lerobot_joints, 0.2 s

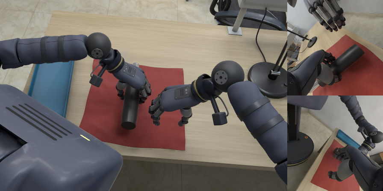R joints 84 33 -78 98 116 -77 -54, 448 -38 134, -1 0 -100, -45 89 1, 50, tips 15 14 124, 21 79 126, 4 80 125, -12 80 122, -28 82 110. L joints 67 49 -70 108 85 -61 -14, 503 119 59, 0 0 -100, -38 93 0, 43, tips 16 -17 125, 20 -76 125, 4 -75 126, -12 -74 122, -27 -71 109. Torso joints 569. Camera 30 -152 821, 53 26 -81, 52 -85 7
{"right_j1.pos": 84.0, "right_j2.pos": 33.4, "right_j3.pos": -77.7, "right_j4.pos": 98.0, "right_j5.pos": 116.2, "right_j6.pos": -77.1, "right_j7.pos": -54.2, "right_grip.pos": 52, "right_thumb_x.pos": 15.1, "right_thumb_y.pos": 14.1, "right_thumb_z.pos": 124.4, "right_index_x.pos": 20.9, "right_index_y.pos": 79.3, "right_index_z.pos": 125.5, "right_middle_x.pos": 4.1, "right_middle_y.pos": 79.5, "right_middle_z.pos": 125.4, "right_ring_x.pos": -12.4, "right_ring_y.pos": 79.6, "right_ring_z.pos": 121.7, "right_little_x.pos": -27.5, "right_little_y.pos": 82.4, "right_little_z.pos": 109.6, "left_j1.pos": 67.1, "left_j2.pos": 49.3, "left_j3.pos": -69.5, "left_j4.pos": 107.9, "left_j5.pos": 85.5, "left_j6.pos": -60.9, "left_j7.pos": -14.3, "left_grip.pos": 45, "left_thumb_x.pos": 15.6, "left_thumb_y.pos": -17.2, "left_thumb_z.pos": 124.5, "left_index_x.pos": 20.5, "left_index_y.pos": -76.2, "left_index_z.pos": 125.5, "left_middle_x.pos": 3.8, "left_middle_y.pos": -75.2, "left_middle_z.pos": 125.7, "left_ring_x.pos": -12.3, "left_ring_y.pos": -74.2, "left_ring_z.pos": 121.8, "left_little_x.pos": -27.4, "left_little_y.pos": -70.7, "left_little_z.pos": 109.1, "t1.pos": 568.9}

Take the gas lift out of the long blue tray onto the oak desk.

{"right_j1.pos": 84.0, "right_j2.pos": 33.5, "right_j3.pos": -77.7, "right_j4.pos": 98.2, "right_j5.pos": 116.2, "right_j6.pos": -77.0, "right_j7.pos": -54.1, "right_grip.pos": 53, "right_thumb_x.pos": 15.2, "right_thumb_y.pos": 13.7, "right_thumb_z.pos": 124.4, "right_index_x.pos": 20.9, "right_index_y.pos": 80.1, "right_index_z.pos": 125.5, "right_middle_x.pos": 4.1, "right_middle_y.pos": 79.6, "right_middle_z.pos": 125.4, "right_ring_x.pos": -12.4, "right_ring_y.pos": 79.4, "right_ring_z.pos": 121.7, "right_little_x.pos": -27.8, "right_little_y.pos": 81.8, "right_little_z.pos": 109.2, "left_j1.pos": 66.1, "left_j2.pos": 49.1, "left_j3.pos": -70.0, "left_j4.pos": 107.7, "left_j5.pos": 84.6, "left_j6.pos": -60.2, "left_j7.pos": -15.1, "left_grip.pos": 30, "left_thumb_x.pos": 13.7, "left_thumb_y.pos": -46.2, "left_thumb_z.pos": 116.5, "left_index_x.pos": 20.9, "left_index_y.pos": -60.9, "left_index_z.pos": 122.3, "left_middle_x.pos": 4.1, "left_middle_y.pos": -65.7, "left_middle_z.pos": 123.0, "left_ring_x.pos": -12.3, "left_ring_y.pos": -69.2, "left_ring_z.pos": 120.8, "left_little_x.pos": -27.3, "left_little_y.pos": -70.7, "left_little_z.pos": 109.0, "t1.pos": 569.2}
